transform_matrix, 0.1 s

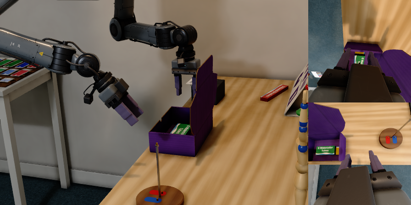R 245 -263 175, 63 9 -77, 15 -99 0, 56. L 294 107 128, 2 -4 -100, 100 -8 3, 54. Base. Camera 809 -1534 730, -34 87 -35, 94 35 -5
right matrix: 0.761 0.146 0.632 0.245 0.111 -0.989 0.094 -0.263 0.639 -0.002 -0.769 0.175; gripper: 0.056
left matrix: 0.077 0.997 0.023 0.294 0.996 -0.076 -0.039 0.107 -0.037 0.026 -0.999 0.128; gripper: 0.054
base: 0.000 0.000 0.000

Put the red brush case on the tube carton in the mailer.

right matrix: 0.761 0.145 0.633 0.245 0.111 -0.989 0.093 -0.263 0.640 -0.001 -0.769 0.175
left matrix: 0.120 0.992 0.028 0.310 0.992 -0.121 0.023 0.164 0.027 0.025 -0.999 0.132
